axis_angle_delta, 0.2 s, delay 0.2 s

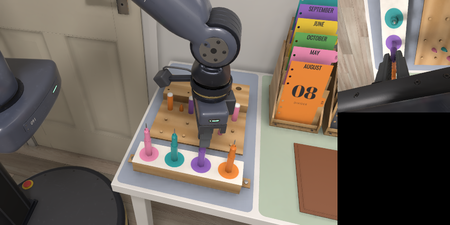R 565 -67 122, -1 0 -100, -14 99 0, 12. Base. Camera 535 -436 537, -8 72 -69, 100 10 -2

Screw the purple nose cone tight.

position: 0.0 0.0 0.0; rotation: 0.01 0.00 1.00 27.7; gripper: 2.7
base: 0.0 0.0 0.0
